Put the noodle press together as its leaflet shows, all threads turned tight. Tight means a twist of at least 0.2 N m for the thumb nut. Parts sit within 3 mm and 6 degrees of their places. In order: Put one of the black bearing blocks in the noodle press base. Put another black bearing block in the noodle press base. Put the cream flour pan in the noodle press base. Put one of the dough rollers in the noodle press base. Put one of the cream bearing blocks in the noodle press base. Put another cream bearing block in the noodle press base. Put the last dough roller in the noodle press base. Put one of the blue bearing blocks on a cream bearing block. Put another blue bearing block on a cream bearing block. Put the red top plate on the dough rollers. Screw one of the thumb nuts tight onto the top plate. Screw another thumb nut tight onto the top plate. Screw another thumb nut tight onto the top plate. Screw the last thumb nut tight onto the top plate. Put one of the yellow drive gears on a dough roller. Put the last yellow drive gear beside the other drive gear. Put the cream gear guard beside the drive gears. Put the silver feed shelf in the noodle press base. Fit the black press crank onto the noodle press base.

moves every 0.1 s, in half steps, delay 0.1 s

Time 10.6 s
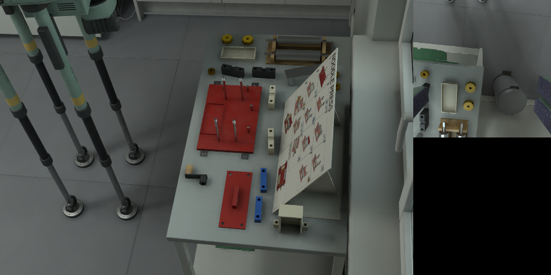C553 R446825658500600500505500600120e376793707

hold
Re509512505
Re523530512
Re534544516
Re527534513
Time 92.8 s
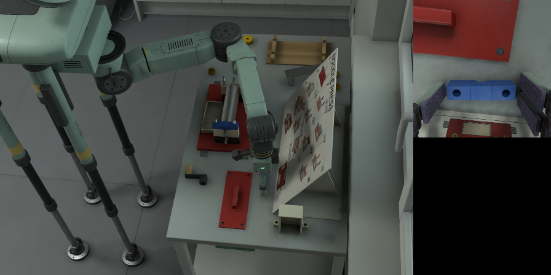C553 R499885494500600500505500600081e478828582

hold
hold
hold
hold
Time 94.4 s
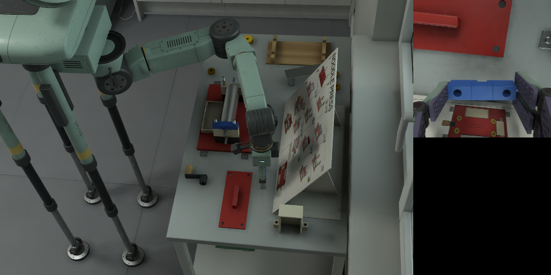C553 R499877495500600500503500600077e478824583

R487444557500470500500
R481430572500462500500
R480424578500458500500
R481426581502458501500e458432568
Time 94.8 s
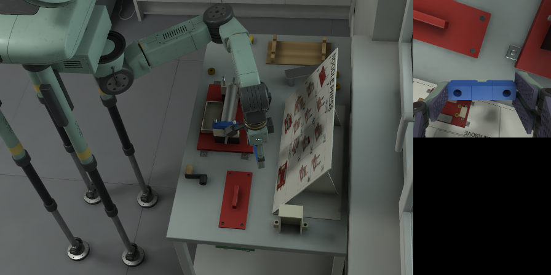C553 R496865507501600500480500598077e474819592

R478436586501456503500e448432574
R476448594501450503500
R475470600499446502500
R475488605502444501500
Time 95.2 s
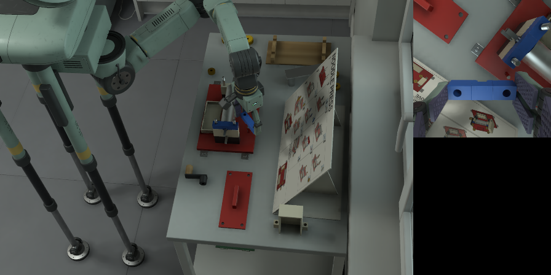C553 R490852530501600499443501582077e460806614

R474494606502444501500
R473494608501442503500
R474494606499444502500
R474494606500444500500
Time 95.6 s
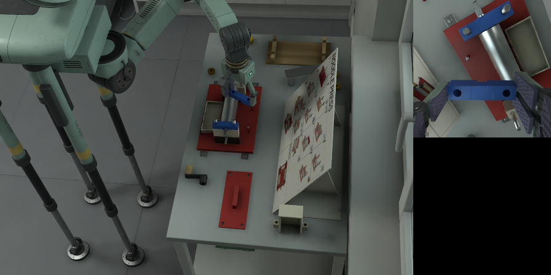C553 R485851553501600499414501551077e442805632

R475496600502446501500
R478498591502450501500
R484508562502466501500
R491518534502482501500
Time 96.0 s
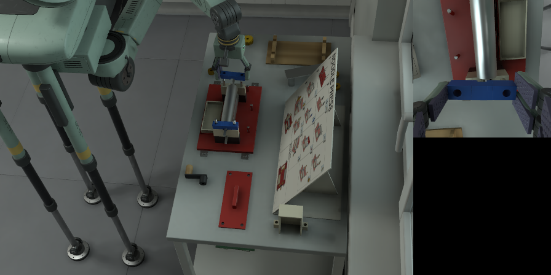C553 R480851572501600500402501518077e425805642

R497516514
hold
hold
hold
R500504500
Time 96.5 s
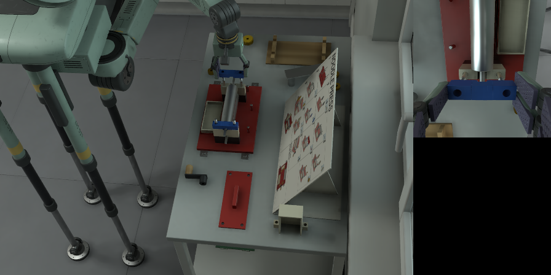C553 R479853573500600501401500515077e423806643

R499508502
R499512502
R500518500
R500534500
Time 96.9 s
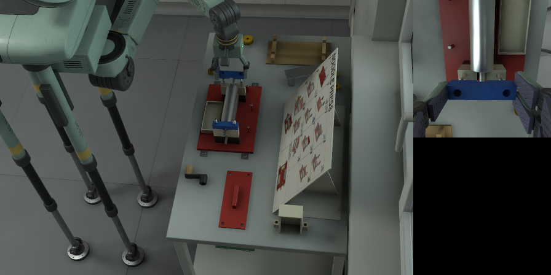C553 R479855573500600500401500515077e423807643

R500544500
R500540500
R500532500
R500516500
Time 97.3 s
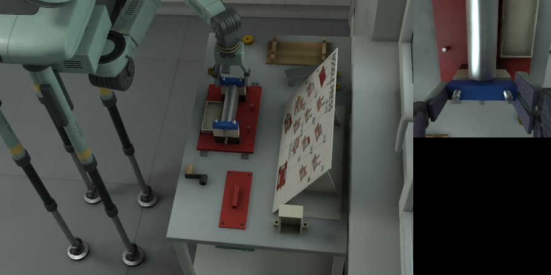C553 R479863573500600501401500515077e424811644

hold
hold
R500500500500498500513
hold
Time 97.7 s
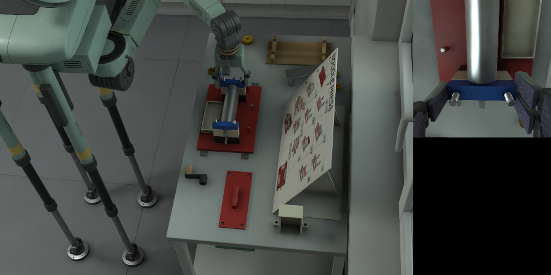C553 R479864573500600501401500515079e424812644

hold
hold
R500496500
R500476500
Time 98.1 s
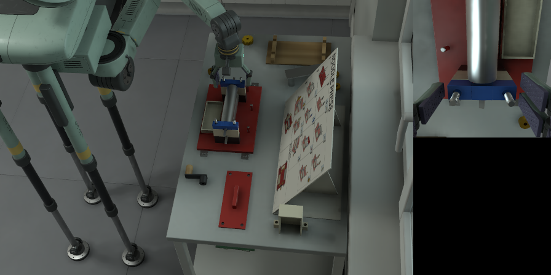C553 R479864573500600501401500515091e424811644

R501454498500502500496
R500438487
R500438470499500502488
R498460444
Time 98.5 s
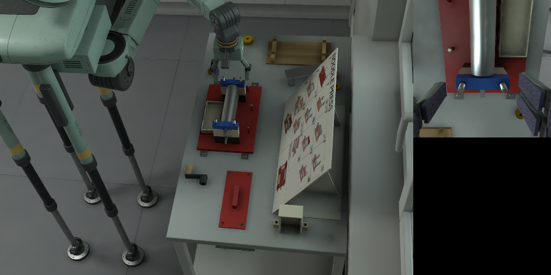C553 R479854572500600500401500515085e424807643

R498484419500500500486
R499498402
R499500393500500500482
R498500394
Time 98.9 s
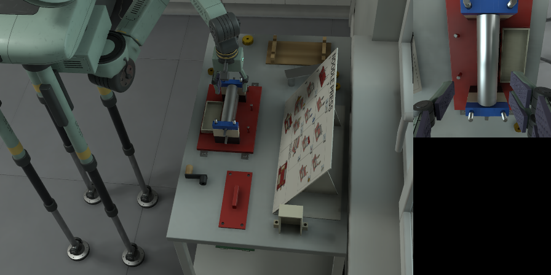C553 R479850551500600501401500515063e440799631

R498500392498500499484e575486429
R498504394e574498427
R499510397498500499488e579522422
R498526399e574530422
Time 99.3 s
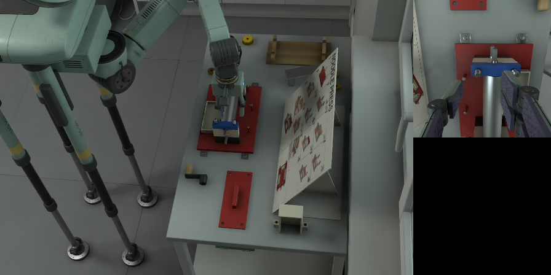C553 R478851530500600501401500515045e452797619

R498544403498500499495
R499552406
R499554406498500499494
R501554407
